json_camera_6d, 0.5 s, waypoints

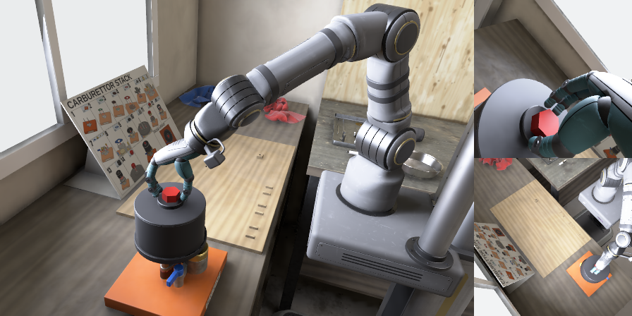R -121 62 623, -8 87 49, -97 -19 17, 38, tips 13 14 104, 20 64 105, 5 65 105. Base. Camera 1430, 9 -87 -49
{"arm": {"position": [-0.121, 0.062, 0.623], "rotation": [-0.237, 0.462, -0.855, -0.968, -0.188, 0.166], "gripper": 0.038, "thumb": [0.013, 0.014, 0.104], "index": [0.020, 0.064, 0.105], "middle": [0.005, 0.065, 0.105]}, "base": [0.000, 0.000, 0.000]}

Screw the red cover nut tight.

{"arm": {"position": [-0.120, 0.063, 0.623], "rotation": [-0.237, 0.462, -0.855, -0.968, -0.188, 0.166], "gripper": 0.021, "thumb": [0.013, 0.022, 0.104], "index": [0.020, 0.055, 0.105], "middle": [0.005, 0.055, 0.105]}, "base": [0.000, 0.000, 0.001]}
